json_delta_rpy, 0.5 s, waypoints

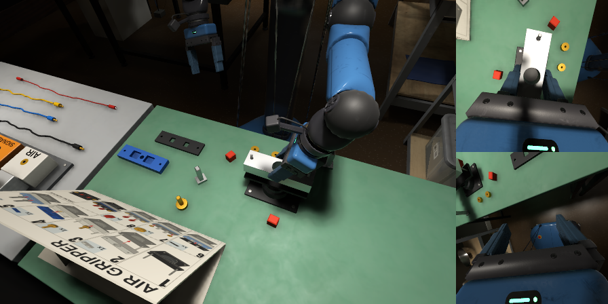R 336 -117 984, 38 31 -87, -1 -94 -34, 94. L 570 224 955, 3 -43 -90, -100 -7 0, 46. Base. Camera 878 301 1433, -49 -35 -80, -48 87 -8

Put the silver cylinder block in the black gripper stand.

{"right": {"position": {"x": -0.7, "y": -0.2, "z": 0.5}}, "left": {"position": {"x": -0.3, "y": -0.7, "z": -11.2}, "rotation": {"roll": 0.6, "pitch": 0.0, "yaw": 0.0}, "grip": 0.38}}
